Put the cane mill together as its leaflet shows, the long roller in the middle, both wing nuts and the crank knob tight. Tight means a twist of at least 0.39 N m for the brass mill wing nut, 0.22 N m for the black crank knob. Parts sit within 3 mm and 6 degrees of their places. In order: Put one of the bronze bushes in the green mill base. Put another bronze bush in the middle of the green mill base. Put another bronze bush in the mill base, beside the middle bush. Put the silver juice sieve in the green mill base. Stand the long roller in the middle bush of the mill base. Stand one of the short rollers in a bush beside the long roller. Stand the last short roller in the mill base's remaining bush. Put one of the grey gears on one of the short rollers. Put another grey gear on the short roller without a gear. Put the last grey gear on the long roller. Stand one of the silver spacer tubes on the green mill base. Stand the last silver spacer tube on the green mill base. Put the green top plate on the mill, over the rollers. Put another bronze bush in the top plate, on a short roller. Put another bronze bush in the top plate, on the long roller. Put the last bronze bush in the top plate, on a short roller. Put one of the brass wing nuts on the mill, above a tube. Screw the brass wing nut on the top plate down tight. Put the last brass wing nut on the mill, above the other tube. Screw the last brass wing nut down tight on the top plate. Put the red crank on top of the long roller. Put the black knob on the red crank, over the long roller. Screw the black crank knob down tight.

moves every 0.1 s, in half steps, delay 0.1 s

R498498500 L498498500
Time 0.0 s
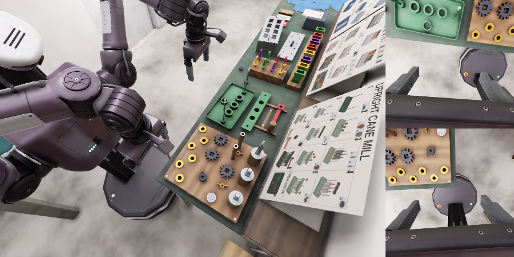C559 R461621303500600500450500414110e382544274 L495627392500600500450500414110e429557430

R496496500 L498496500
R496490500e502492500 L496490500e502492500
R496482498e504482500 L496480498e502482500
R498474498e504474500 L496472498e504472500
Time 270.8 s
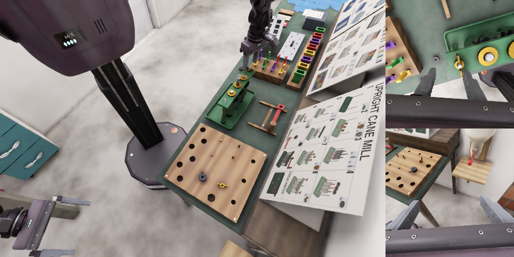C559 R409640258582557495494500400110e308552304 L554653426500600500419500441049e515530461

L540500504500472500500
L540500482500474500500
L532498466500474500500
L516498460498474498500
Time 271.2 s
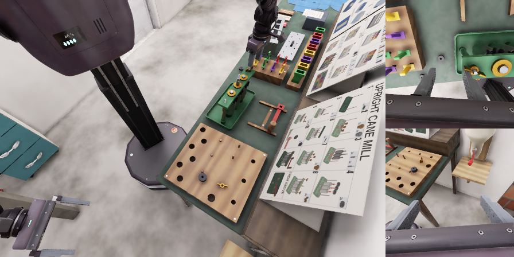C559 R409640258582557495494500400110e308552304 L561653426499600500433500425049e518534459

L490500462498474498500
L466498474500474498500e494506508
L448498490500474500500
L444498508498480500500
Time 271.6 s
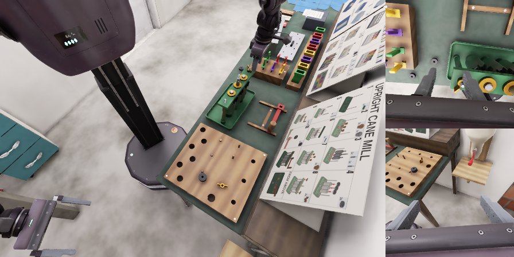C559 R410640258582557495494500400110e308552304 L558653419500600500450500414048e518534460

L450498522498490500500
L468500512500498502500
L498500484
L512500470
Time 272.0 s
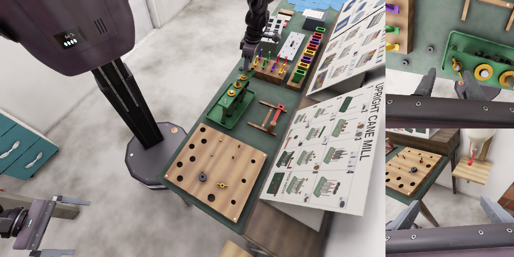C559 R409640258582557495494500400110e308552304 L550653421500600500456500410049e516533461

L510500480
L502500496
hold
hold
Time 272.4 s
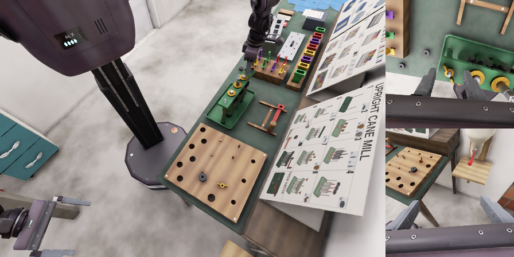C559 R410640258582557495494500400110e308552304 L552653417499600500456500410049e517534460

hold
L498500502500500500475
hold
hold
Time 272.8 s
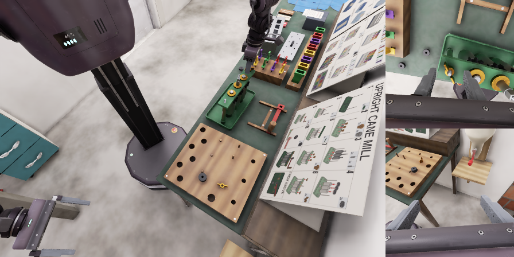C559 R409640258582557495494500400110e308552304 L552653418499600500456500410049e517534460

hold
hold
hold
hold
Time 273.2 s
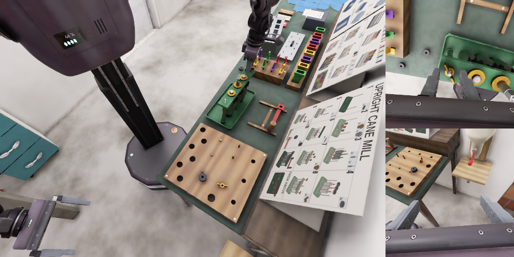C559 R409640258582557495494500400110e308552304 L552653418499600500456500410024e517534460

hold
L500498500500506500500
L500498500500534500500
L498498502500566500500
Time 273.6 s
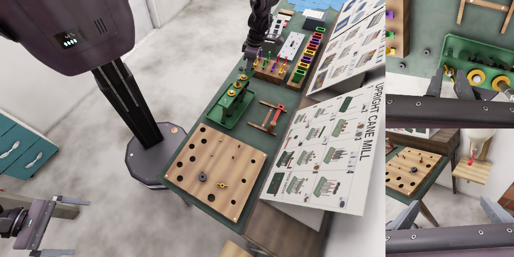C559 R409640258582557495494500400110e308552304 L552653418499600500451500413024e517534460

L498500502500580500500
L498500502500582500500
L498500502500582500500
L498498502500582500500
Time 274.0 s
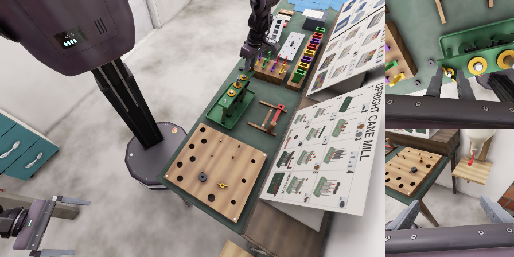C559 R409640258582557495494500400110e308552304 L552653418499600500410500456024e518532459

L498498502500582500500e500500500
L498498502500582500500
L498498502500582500500
L498498500500582500500
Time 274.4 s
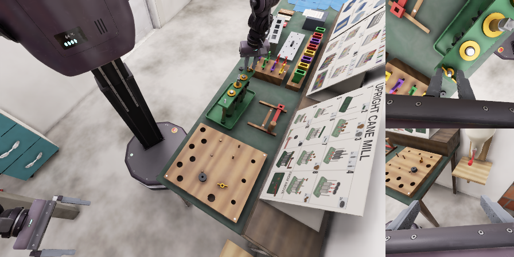C559 R409640258582557495494500400110e308552305 L552653418500600500401500517024e518531458

L498498500500582500500
L498498500500582500500
L498498500500582500500
L498498500500582500500
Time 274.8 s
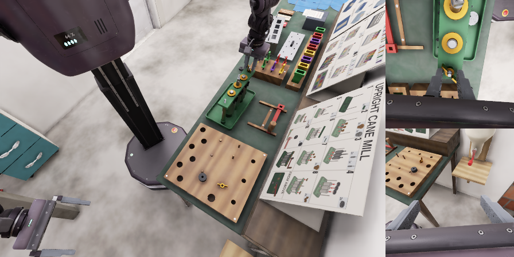C559 R409640258582557495494500400110e308552304 L553653418500600501430499571024e519530457

L496498500500582500500
L496498500500584500500e500498500
L496498500498584500500
L496498502498584500500
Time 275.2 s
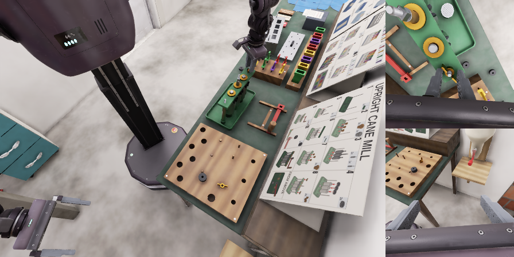C559 R409640258582557495494500400110e308552304 L553653418500600501484499599026e519529456

L496498502500584500500
L496498502500582500500
L498498502500484500500
hold
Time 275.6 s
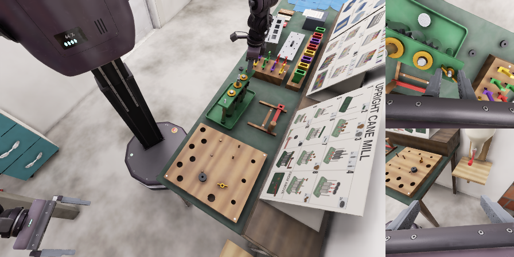C559 R409640258582557495494500400110e308552305 L552653418501600500533500595026e520527455

L500498502
hold
hold
L498486500500500500507
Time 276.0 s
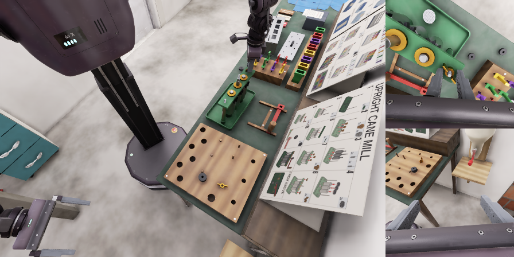C559 R409640258582557495494500400110e308552304 L553653418501600500514500599024e520528455

L498474498
L502468482
L502468460
L496486432
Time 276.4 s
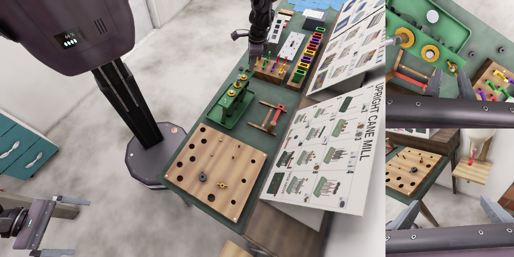C559 R409640258582557495494500400110e308552304 L553647413501600500514500599031e519526456

L488504408500502500500
L480516400
L472520400500502500500
L464522404
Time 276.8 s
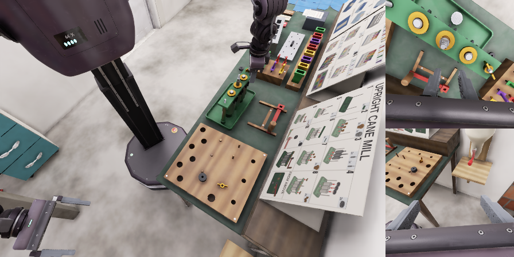C559 R409640258582557495494500400110e308552304 L549650392500600500515500599031e527539449

L462522404500502500500
L462522404500504500500
L462524406
L460524406500502500500
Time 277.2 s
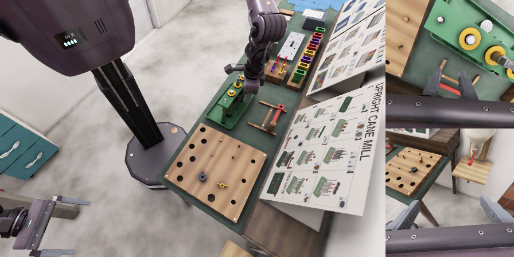C559 R409640258582557495494500400110e308552305 L541655370500600500517500599031e533557437

L460522404500504500500e514566420
L462522404
L462522404498502498500
L460524408498502500500e498542408
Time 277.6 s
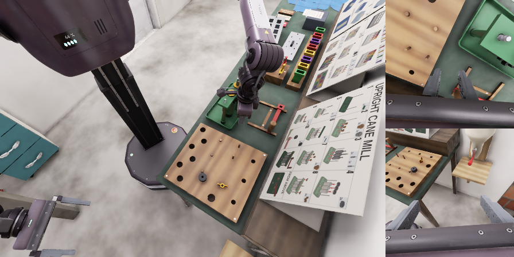C559 R409640258582557495494500400110e308552305 L533661349500600500519500598031e534570419

L460524406500504500500e498522400
L462522406e492518396
L462522406500502498500
L462522406498502500500
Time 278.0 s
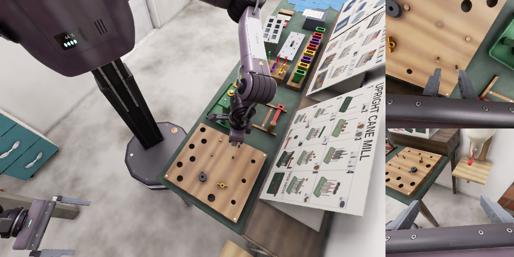C559 R409640258582557495494500400110e308552305 L524666327501600501521499598031e532576397

L462522406498504500500
L462526408
L464528408500502500500
L466536414498502500500
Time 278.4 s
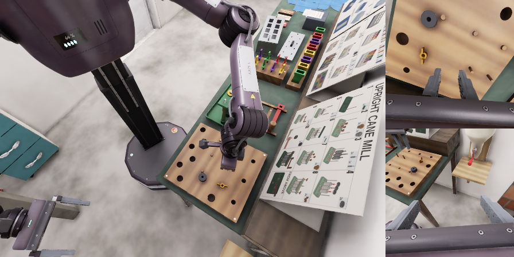C559 R409640258582557495494500400110e308552305 L516672306500600501523499597031e523580376

L472542428498502500500
L484540460
L494532486
L500518502
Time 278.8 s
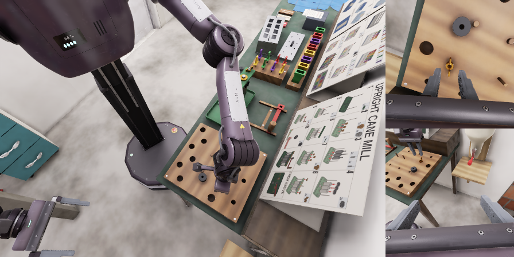C559 R409640258582557495494500400110e308552305 L512681295500600500524500597031e512582364

hold
hold
hold
L500500502
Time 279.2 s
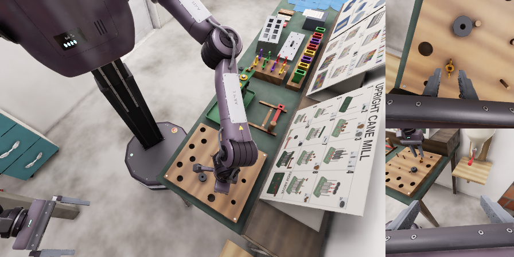C559 R409640258582557495494500400110e308552305 L512682295500600500524500597031e512583364

hold
L502504504500502500500
L502512504
L502522504
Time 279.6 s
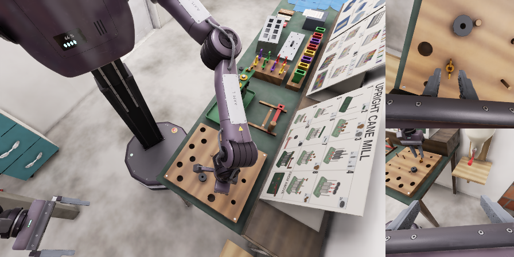C559 R409640258582557495494500400110e308552305 L512683295500600500525500597031e511583363

L500532502
L500534502
L500526504
L500514504
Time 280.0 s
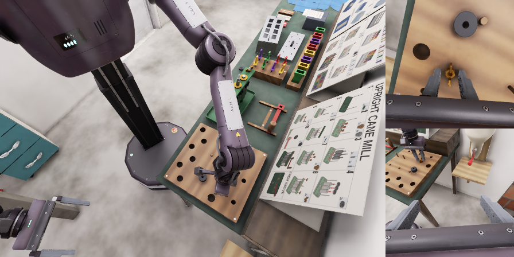C559 R409640258582557495494500400110e308552305 L512690295500600500525500597031e507585361

L500504504
hold
hold
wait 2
L500496506
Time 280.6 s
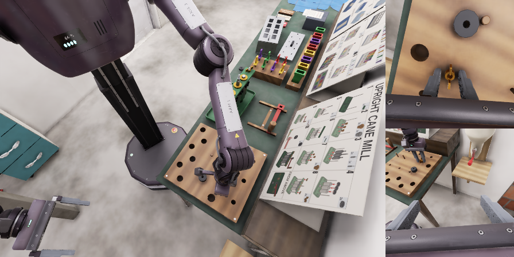C559 R409640258582557495494500400110e308552305 L512691295500600500525500597031e506586361

hold
hold
hold
L498498502500502500477
hold
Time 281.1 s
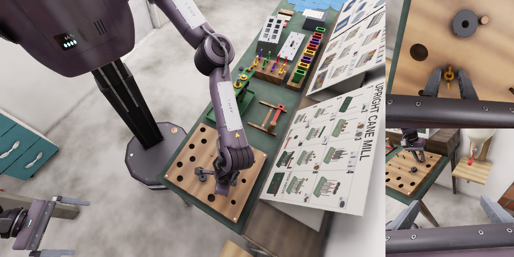C559 R409640258582557495494500400110e308552305 L512691296500600500525500597031e507586361

hold
hold
hold
hold
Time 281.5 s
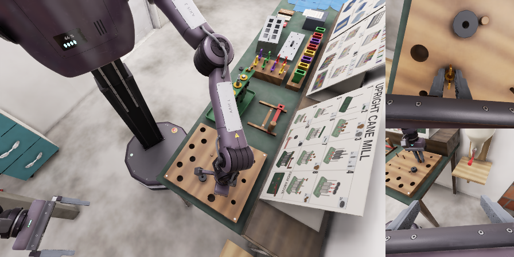C559 R409640258582557495494500400110e308552305 L512691295500600500526500597017e507586361

L500490504
L500476504
L502460512
L504448524500498500500
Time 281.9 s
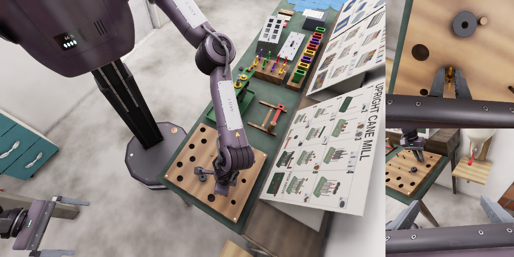C559 R409640258582557495494500400110e308552305 L512687296500600500526500597017e511584363

L504442546500496500500
L506442572500496500500
L510446590500496502500
L512452598500496502500e552478586
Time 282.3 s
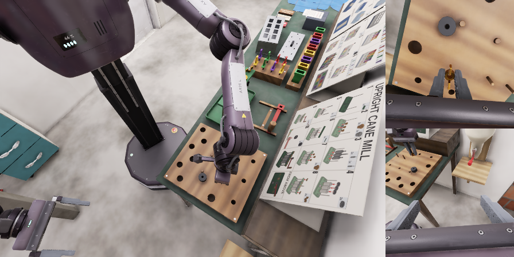C559 R409640258582557495494500400110e308552305 L513675307501600499523500597017e524581380

L512456600502496500500e548464580
L510458600502496500500e542458580
L510460602502494502500e538452582
L510460602500494502500e528452582
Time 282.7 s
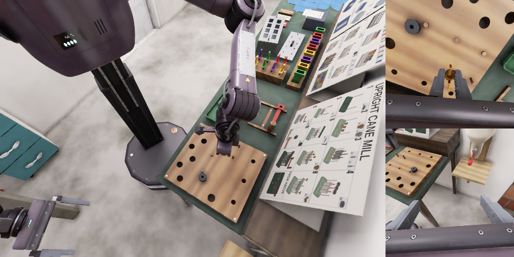C559 R409640258582557495494500400110e308552305 L516665328501600499520500598017e534572399

L508458602500496502500
L510458600500496502500
L512460600502494500500
L510460600502494500500
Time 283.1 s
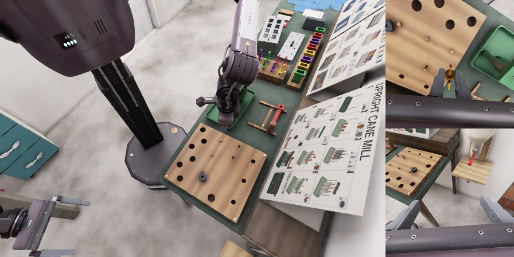C559 R409640258582557495494500400110e308552305 L518656350500600499516501599017e536562421

L510462596500496500500
L510466590500496502500
L506480572
L504502544500498500500
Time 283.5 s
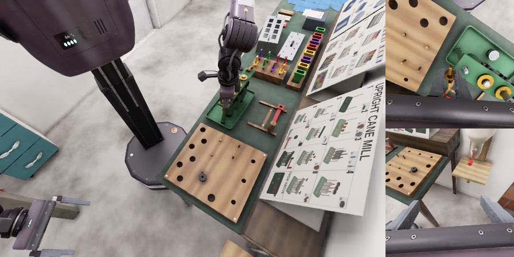C559 R409640258582557495494500400110e308552305 L520648371500600500513500599017e532551439

L502510520
L500506506
hold
hold
